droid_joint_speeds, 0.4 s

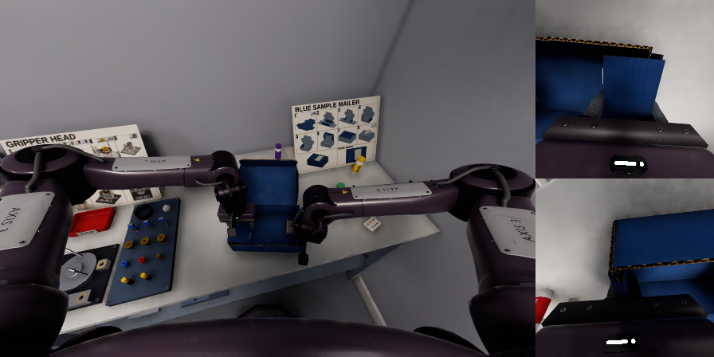R joints 80 36 -108 119 -67 -45 170, 426 -111 21, 45 -1 -89, 3 100 0, 9. L joints 87 32 -105 105 -72 -7 161, 419 89 36, 0 -4 -100, 2 100 -4, 63. Torso joints 767. Base. Head 0 49. Camera 130 -3 626, 66 0 -75, 0 -100 0

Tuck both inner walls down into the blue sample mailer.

[0.00, 0.02, -0.01, 0.02, 0.02, -0.01, -0.01, 1.00, 0.03, -0.16, 0.07, -0.02, -0.09, 0.04, 0.12, 0.20, 0.001, 0.000, 0.001, 0.005, 0.00, 0.00]
